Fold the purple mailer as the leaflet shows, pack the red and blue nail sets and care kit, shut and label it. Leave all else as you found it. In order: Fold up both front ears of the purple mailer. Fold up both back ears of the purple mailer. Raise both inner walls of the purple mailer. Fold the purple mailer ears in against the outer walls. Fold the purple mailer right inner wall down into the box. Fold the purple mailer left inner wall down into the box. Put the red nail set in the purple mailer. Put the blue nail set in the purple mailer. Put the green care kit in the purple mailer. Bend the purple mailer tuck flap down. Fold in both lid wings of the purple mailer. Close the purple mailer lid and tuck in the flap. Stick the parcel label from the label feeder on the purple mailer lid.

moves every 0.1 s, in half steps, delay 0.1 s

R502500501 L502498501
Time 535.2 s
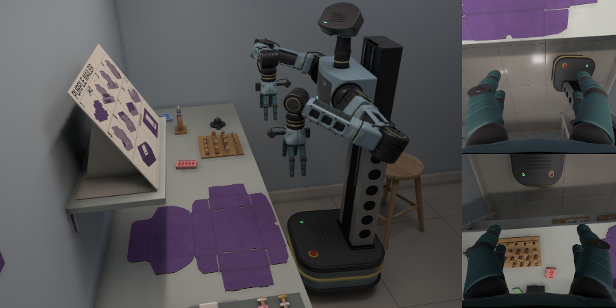C530 R533666632500600500507500400111t519434631i519566631m481566631r481434631e532623708 L547673537500600500492500600111t519566631i519434631m481434631r481566631e614645513

R502494501 L502494501
R503480502e500482500 L502480501e498482499
R502460504e500464500 L502460504e498464499
R502444504e500448500 L502444504e497448501
R502438504e501442498 L502436504e497442501
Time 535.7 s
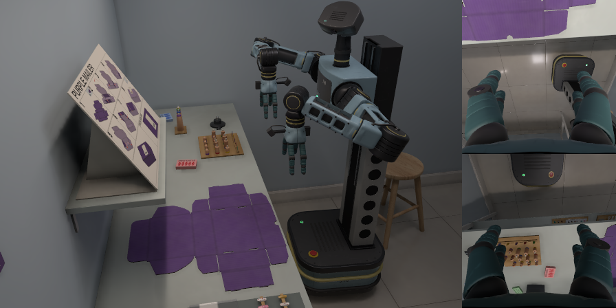C530 R533663632500600500507500400111t519434631i519566631m481566631r481434631e532620708 L546670536500600500492500600111t519566631i519434631m481434631r481566631e614643513

R502440501e501444498 L502438501e497444501
R502448501e499450497 L502446501e498448499
R502462501e498456499 L502462501e504452501
hold
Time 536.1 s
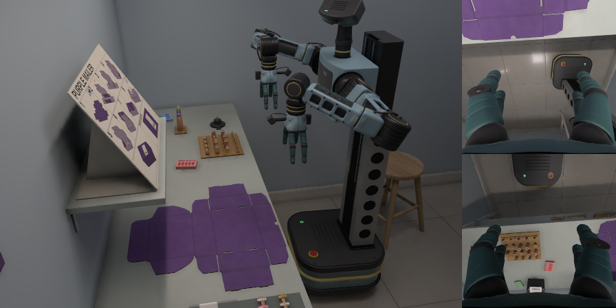C530 R533653632500600500507500400111t519434631i519566631m481566631r481434631e533611708 L547660537500600500492500600111t519566631i519434631m481434631r481566631e613634513

hold
hold
hold
B500501500
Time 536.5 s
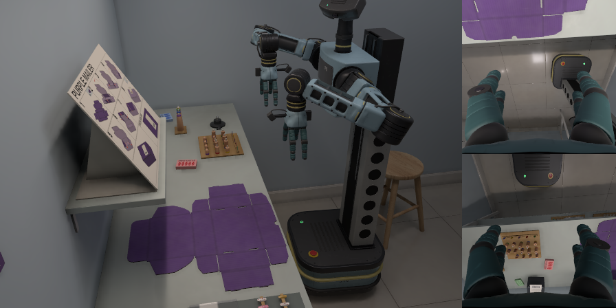C530 R533651632500600500507500400111t519434631i519566631m481566631r481434631e532607708 L547657536500600500492500600111t519566631i519434631m481434631r481566631e614630513

B501505500
B502512501
B503520502
B504527502
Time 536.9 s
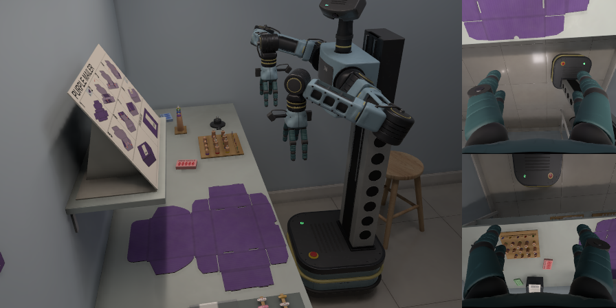C530 R533651631500600500507500400111t519434631i519566631m481566631r481434631e532607705 L546657535500600500492500600111t519566631i519434631m481434631r481566631e614630511

B505534502
B505540503
B506545504
L503498499 B507550504
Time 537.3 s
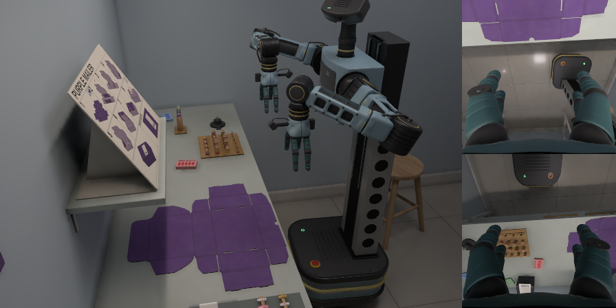C530 R532651613500600500508500400111t519434631i519566631m481566631r481434631e531607691 L546657517500600500491500600111t519566631i519434631m481434631r481566631e614630497

B508554504
B508558504
B508560504
B508562504
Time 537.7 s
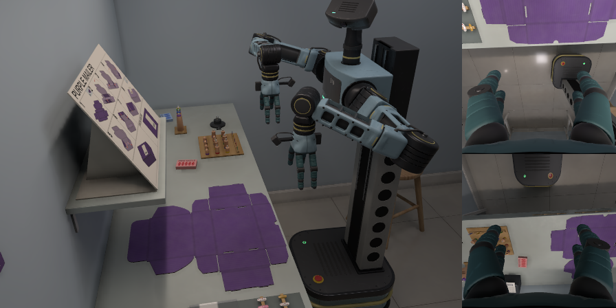C530 R531651591500600500509500400111t519434631i519566631m481566631r481434631e529607666 L546657496500600500490500600111t519566631i519434631m481434631r481566631e614630474

B509563505
B509564505
B509563505
B508561504
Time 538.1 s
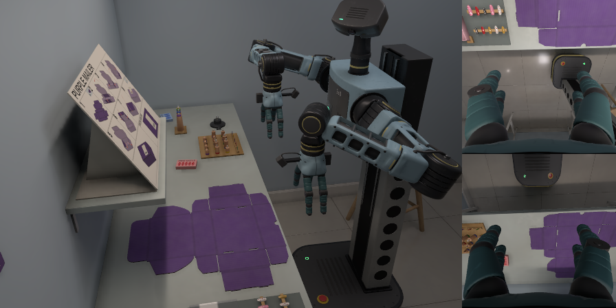C530 R530651559500600500511500401111t519434631i519566631m481566631r481434631e527607638 L547657464500600500489500599111t519566631i519434631m481434631r481566631e615630446

B508559504
B508556504
B507551504
B507546504
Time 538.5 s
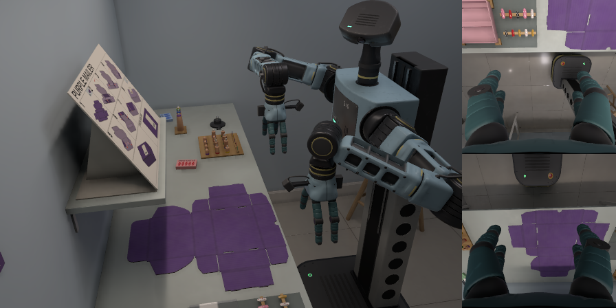C530 R529651532500600500512500401111t519434631i519566631m481566631r481434631e525607611 L548657438500600500487500599111t519566631i519434631m481434631r481566631e616630421

B506541503
B505536502
B504529502
R502498504 B503522502
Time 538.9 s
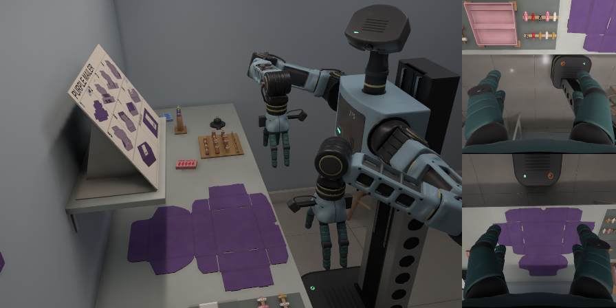C530 R529651515500600500513500401111t519434631i519566631m481566631r481434631e524607592 L548657420500600500487500599111t519566631i519434631m481434631r481566631e617630402

B502515501
B501508501
hold
hold
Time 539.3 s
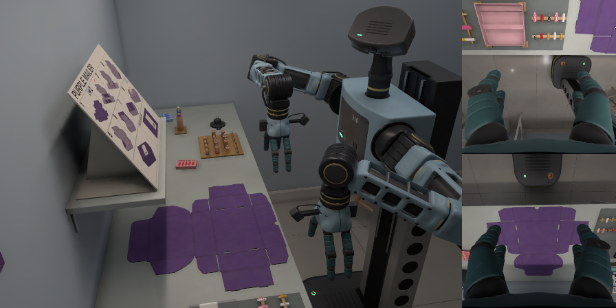C530 R529651509500600500513500401111t519434631i519566631m481566631r481434631e524607585 L549657414500600500486500599111t519566631i519434631m481434631r481566631e617630395

hold
hold
hold
hold
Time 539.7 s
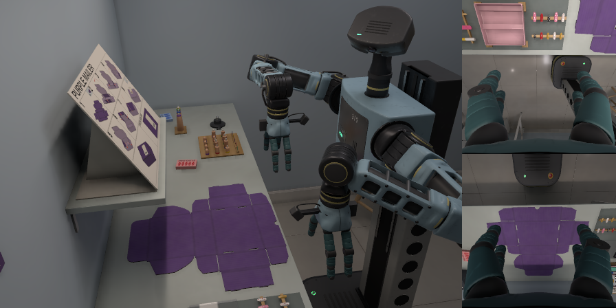C530 R529651509500600500513500401111t519434631i519566631m481566631r481434631e524607584 L549657414500600500486500599111t519566631i519434631m481434631r481566631e617630395

hold
hold
L502500504
L501502510504500501500
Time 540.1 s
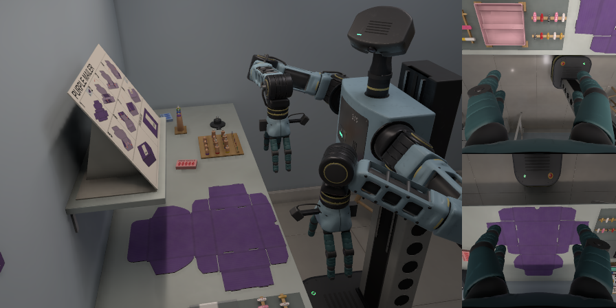C530 R529651509500600500513500401111t519434631i519566631m481566631r481434631e524607584 L549657414500600500486500599111t519566631i519434631m481434631r481566631e617630395

L499508523511502498500
L499514542519502496500
L500520559530502494500
L501524579540502490500
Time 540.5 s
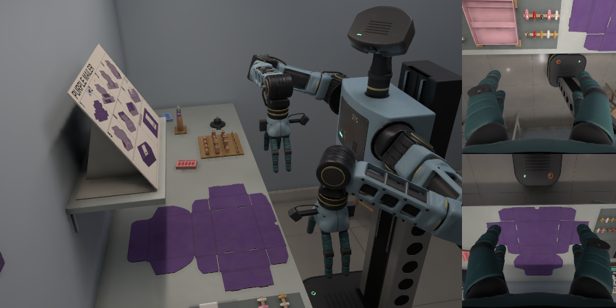C530 R529651509500600500513500401111t519434631i519566631m481566631r481434631e524607584 L548659419502600507487493599111t519566631i519434631m481434631r481566631e617630395

Re500500500 L504524596551500488500e488510500
L506520611559496483500e486514500
L509510625566492479500e487512498
L511498636575486473500e483508501
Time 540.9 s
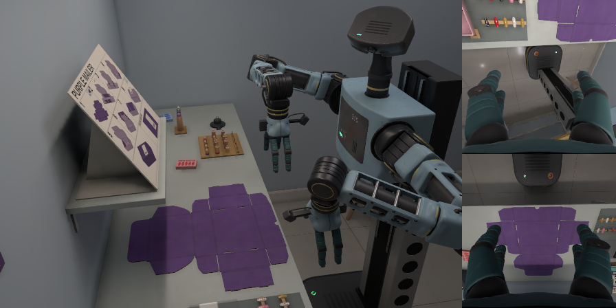C530 R529651509500600500513500401111t519434631i519566631m481566631r481434631e524607584 L549663435509593536485466593111t519566631i519434631m481434631r481566631e615631395

L512482639581480464500e486508500
L509466637586472456500e486508500
L500450629588464445500e486504500
L485438614589456434500e486504500
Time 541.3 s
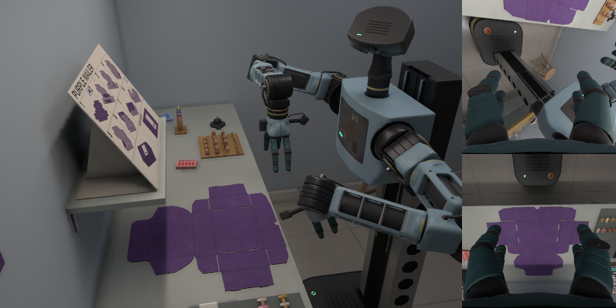C530 R529651509500600500513500401111t519434631i519566631m481566631r481434631e524607584 L551660460520564575464434566111t519566631i519434631m481434631r481566631e612632395

L467432595586448420500e487504501
L444434571583440409500e490506501
Re499500502 L421448544578436398500e491506499
L401472517573432388500e492504502
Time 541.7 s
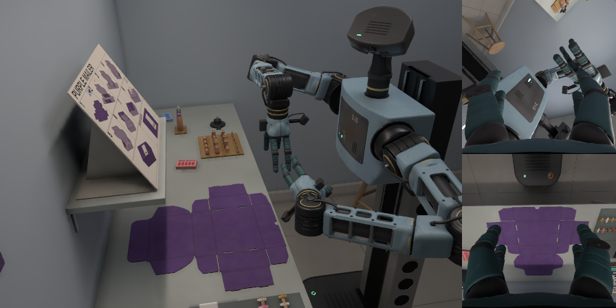C530 R529651509500600500513500401111t519434631i519566631m481566631r481434631e524607584 L544648476510512599421441515111t519566631i519434631m481434631r481566631e610632394

L383506488568428377500e494504501
L372544462562424371500e497502501
L360586433555414369500e499502502
Re500500500 L353624407541404371500e497500501
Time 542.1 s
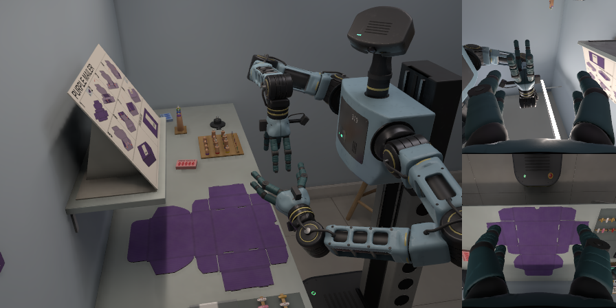C530 R529651509500600500513500401111t519434631i519566631m481566631r481434631e524607584 L524648473465481592406510466111t519566631i519434631m481434631r481566631e609632394

L366648391521402380500e496502499
L398654396500414390500e490506501
Re502500501 L440646416485436399500e488506500
L481628445478462405500e486508500
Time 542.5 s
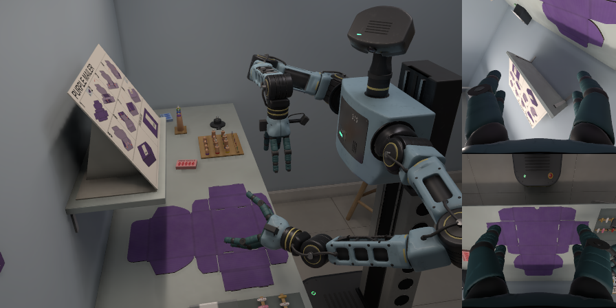C530 R529651509500600500513500401111t519434631i519566631m481566631r481434631e524607584 L501672455419512558462564433111t519566631i519434631m481434631r481566631e608633395

L516608472478482409500e481506500
L544586498482500414500
L566564516487514420500
L579542532494524429500
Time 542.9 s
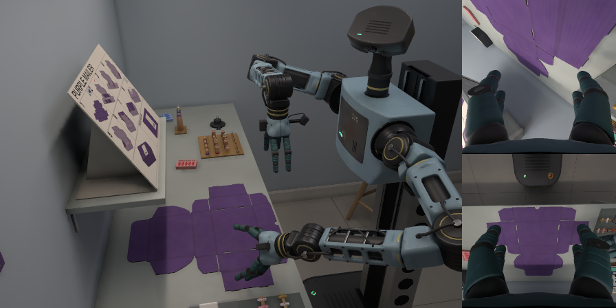C530 R529651509500600500513500401111t519434631i519566631m481566631r481434631e524607584 L503692450432558545504564423111t519566631i519434631m481434631r481566631e606634395

L585522541498532437500e481504500
L587506542503534444500e480502501
L580494538506534454500e483500501
L571488534508532462500e483500501
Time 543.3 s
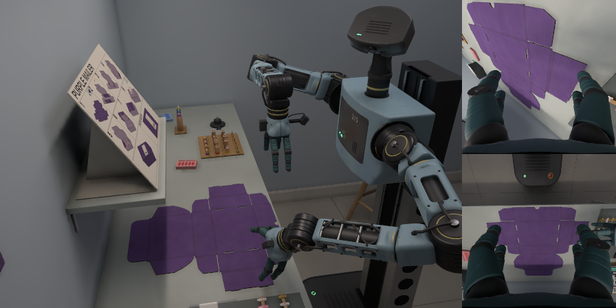C530 R529651509500600500513500401111t519434631i519566631m481566631r481434631e524607584 L518697456466577554513560421111t519566631i519434631m481434631r481566631e604634395

L558484528508528469500e483500501
L545484519505522477500
L530488512503516485500
L516494508
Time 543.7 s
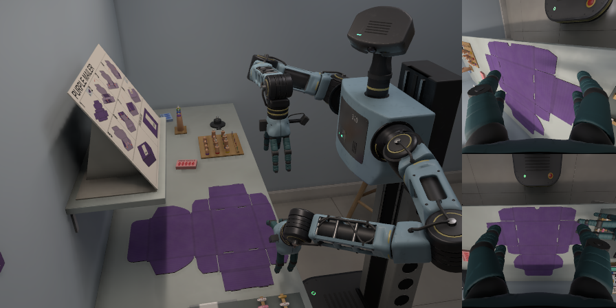C530 R529651509500600500513500401111t519434631i519566631m481566631r481434631e524607584 L527695460487579560512561422111t519566631i519434631m481434631r481566631e602634395

hold
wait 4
L501498503
L502498504
hold
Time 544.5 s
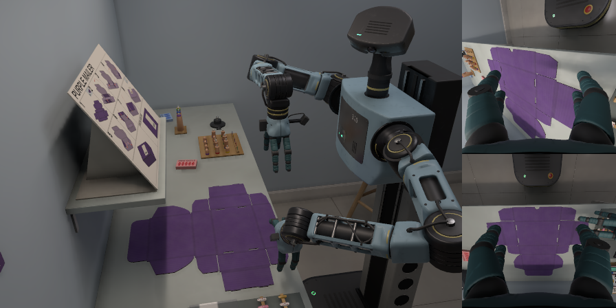C530 R529651509500600500513500401111t519434631i519566631m481566631r481434631e524607584 L529694461492579561511561422111t519566631i519434631m481434631r481566631e601634395

hold
R496518524491500499500t500503500i500497500m500497500r500503500 L502498501t500497500i500504500m500504500r500496500
R491536547484500499500t500512500i500488500m500488500r500512500 Lt500488500i500512500m500512500r500488500
R486550565478500497500 Lt500488500i500512500m500512500r500488500
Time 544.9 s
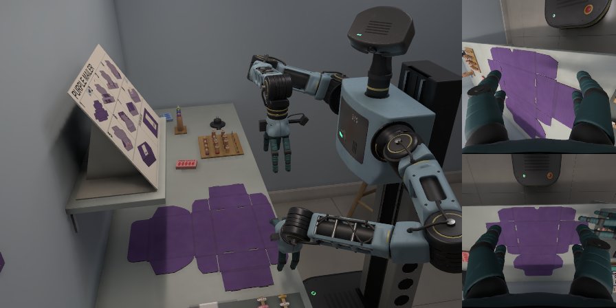C530 R529652510500600498513498401111t519436631i519564631m481564631r481436631e524608585 L529694461492579561511561422111t519564631i519436631m481436631r481564631e601634395

R485554571476500496500t500511500i500489500m500489500r500511500 L501498506500500500500t500489500i500511500m500511500r500489500
R483556570476500496500t500511499i500490499m500490499r500510499 Lt500489500i500511500m500511500r500489500
R484556568476500496500t500511500i500489500m500489500r500511500 Lt500489500i500511500m500511500r500489500
R485556567476500496500t500511500i500489500m500489500r500511500 Lt500489500i500511500m500511500r500489500
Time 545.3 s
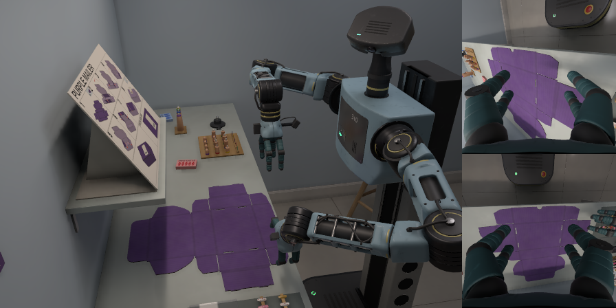C530 R526662522502599483513483402083t519451631i519550631m481550631r481450631e526617604 L529694462492579561511562422083t519549631i519450631m481450631r481550631e601634395

R484556568476500496500t500512500i500488500m500488500r500512500 Lt500489500i500511500m500511500r500489500
R486556569476500496500t500512500i500489500m500489500r500511500 L502498501t500489500i500511500m500511500r500489500
R486556569476500496500t500512500i500489500m500489500r500511500 Lt500489500i500511500m500511500r500489500
R484556568476500496500t500505500i500489500m500489500r500511500 Lt500495500i500511500m500511500r500489500
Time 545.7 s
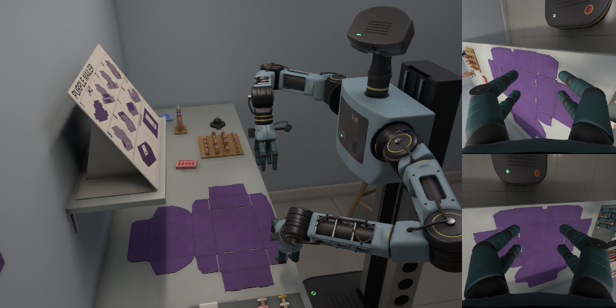C530 R523671532504595469513469406056t519465631i519538631m481538631r481462631e535626622 L529694462492579561511562422057t519536631i519462632m481462632r481538632e601634395

R484556568475500498500t500504500i500495500m500495500r500505500 Lt500495500i500505500m500505500r500495500
R484556568477500499500t500501500i500499500m500499500r500501500 Lt500499500i500501500m500501500
R484556568478500497500t500506499i500494499m500494499r500506499 Lt500493498i500507498m500507498r500493498
R484556568476500496500t500501500i500499500m500499500r500501500 Lt500499499i500502499m500502499r500499499
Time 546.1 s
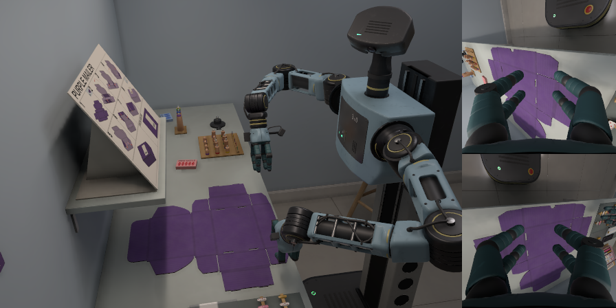C530 R520681544506589455512455412044t519470631i519531631m481531631r481469631e549631635 L529694462492579561511562422045t519530631i519469632m481469632r481531632e601634395

R484556566476500496500t500505499i500492498m500492498r500508498 Lt500495499i500508498m500508498r500492498
R485552564478500497500t500499500i500499500m500499500r500501500 Lt500501501i500499501m500499501r500501501
R487546556479500499500i500501500m500501500r500499500 Li500499501m500499501r500501501
R492534542486500500500i500502501m500502501r500498501
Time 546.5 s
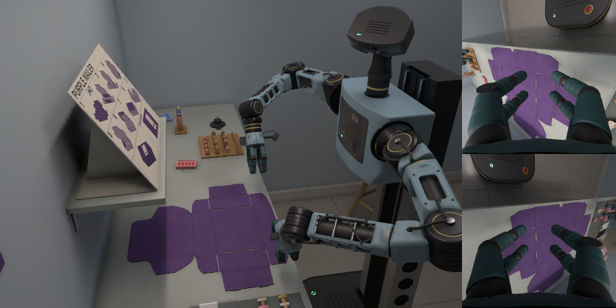C530 R517690554508582443511443419036t519474631i519526631m481526631r481474631e561633642 L529694462492579561511561422037t519527631i519473631m481473631r481527631e601634395

R494522527491500499500 Lt500501500
R498512513
hold
hold
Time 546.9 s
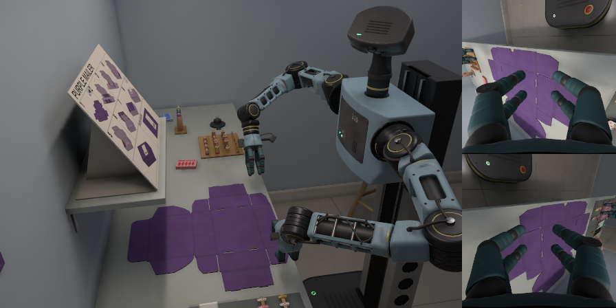C530 R516694559509579439511438422040t519472631i519528631m481528631r481472631e565633644 L529694462492579561511561422040t519528631i519472631m481472631r481528631e601634395

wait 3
L503500499
R503498499
hold
hold
R502498501
hold
hold
R503526488512500503500 L501528513487500498500
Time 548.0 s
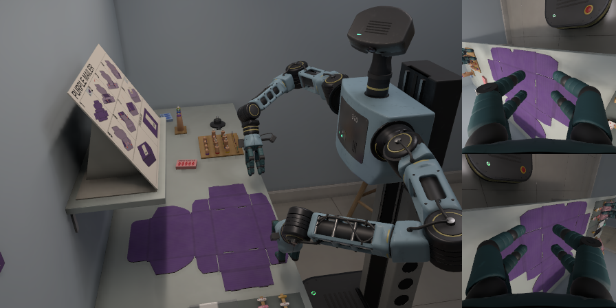C530 R516694559509579439511438422040t519472631i519528631m481528631r481472631e565633644 L530694462492579561511561422040t519528631i519472631m481472631r481528631e601634395

R506554476526500505500e457516479 L500554526474500495500
R507570467534500506500e442518472 L498568532466500494500
R505564470534500506500e441520466 L496564531464500496500
R506552476526500505500 L496552524472500499500
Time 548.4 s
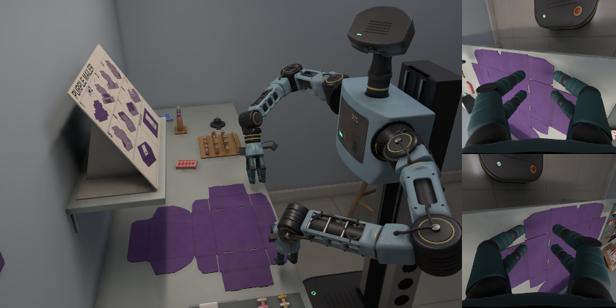C530 R517703555507587451512450414040t519472631i519528631m481528631r481472631e560635641 L529703465494587549512550414040t519528631i519472631m481472631r481528631e596638396

R506542483517502504500 L500542519483500501500
R505532489 L501532513
R503524492 L502526508
R503514485 L500516514
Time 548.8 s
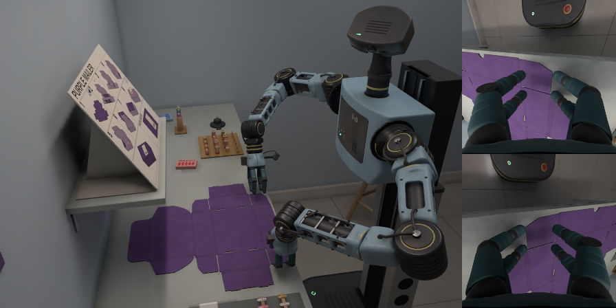C530 R517710553505591459512459410040t519472631i519528631m481528631r481472631e554638637 L529710468494591541512541410040t519528631i519472631m481472631r481528631e590643398

R506506480498500499500 L499506521503500499500
R505500484485498497500r500499500 L499500516516500501500r500501500
R502496497470498495500 L501496506531500504500
R501494506457500493500t500499501 L502494497542500506500
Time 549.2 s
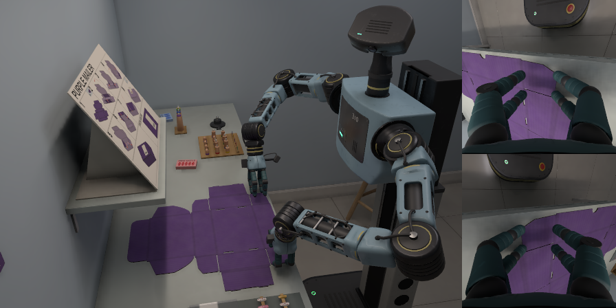C530 R518711550506590456512456411040t519472631i519528631m481528631r481470631e552639636 L529711470494590544512544411041t519529631i519472631m481472631r481530631e589644399

R502492508452500493500 L503492492548500507500
R502486508451500492500 L503486492549500506500
R499478504452500493500t500502500r500503500 L501478496548500507500r500497501
R501462496464500496500 L499462504534498506500t500498500i500502499m500502499r500498500
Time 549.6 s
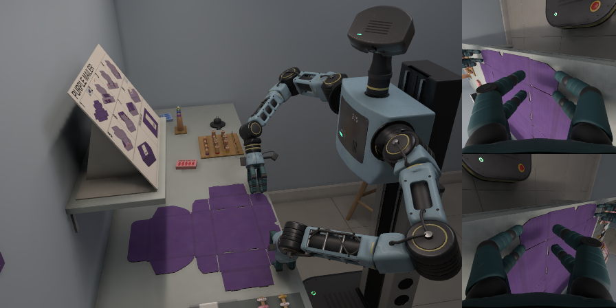C530 R518709552510575435510434426044t518468632i519528631m481528631r481468631e559638640 L529709469492575565510566425043t519531631i519472631m481472631r481532631e595642397

R502448482t500505499i500495499m500495499r500506499 L498448518t500494499i500508498m500508498r500491499
R508442462t500509498i500490498m500490498r500512498 L497440538t500491499i500510498m500510498r500488498
R510442444r500512498 L493442558
R512454422t500510498i500493498m500493498r500513498 L490454577t500490499r500487498
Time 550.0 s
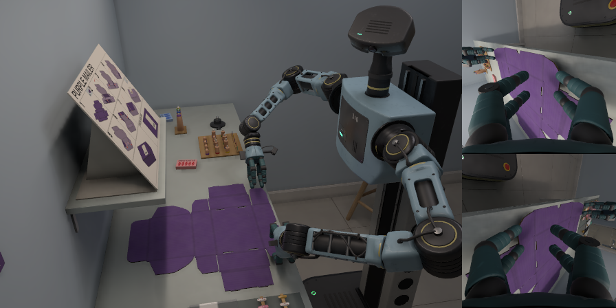C530 R518700550510569428510427432039t518468631i519523630m481523630r481468631e562637642 L528700470489569572510572432037t519532631i519479630m481479630r481532631e598640396

R515472407494500498500t500509499i500495498m500495498r500512498e454510475 L488472595507502500500t500491499i500503499m500503499r500488498
R514498402t500504500i500496498m500496498r500508499 L488498599t500497500i500504499m500504499r500492499
R513516406t500498502i500498500m500498500r500502501 L488518595i500502499m500502499r500498500e441540524
R512534415t500493503i500502501m500502501r500496502 L490536584t500507502i500498500m500498500r500504502
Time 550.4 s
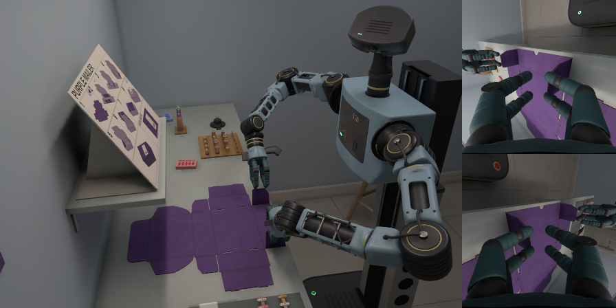C530 R520695536510568427509426433015t518485627i519517628m481517628r481485627e556638638 L526695485490568573509573433015t518515627i519483629m481483629r481515627e592643398

R514548428t500490504i500505502m500505502r500492503 L494550572t500510503i500495501m500495501r500508503
R511556450t500493502i500507502m500507502r500491503 L495556552t500510503i500490503m500490503r500513504
R508556469t500491502i500510502m500510502r500489503 L500556533t500509502i500490502m500490502r500512502
R506542487t500492501 L502540516t500509501r500508501
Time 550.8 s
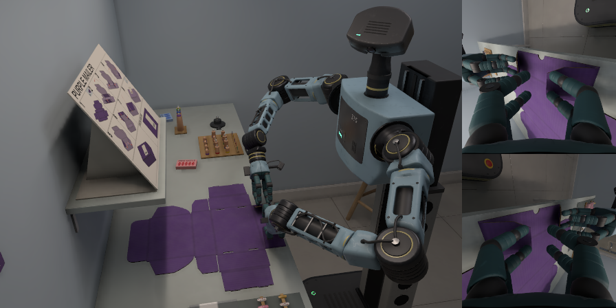C530 R521703524510567426509426434028t518477630i519521630m481521630r481479630e547644631 L525703496490567574509574434030t518524630i519477630m481477630r481523630e583650402

Rt500492501r500494501 Lt500507501
Lt500505501
Rt500494501
Rr500498500
